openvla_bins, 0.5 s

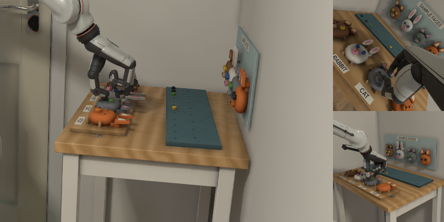R -155 -35 1587, -9 96 28, 95 -1 31, 5, tips 24 47 155, 25 85 157, 9 62 101, -14 58 89, -31 57 80. Base. Camera 460, 8 -96 -28

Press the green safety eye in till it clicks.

127 128 126 128 127 126 0 128 132 128 129 122 127 128 128 130 128 128 131 128 126 132 128 128 128
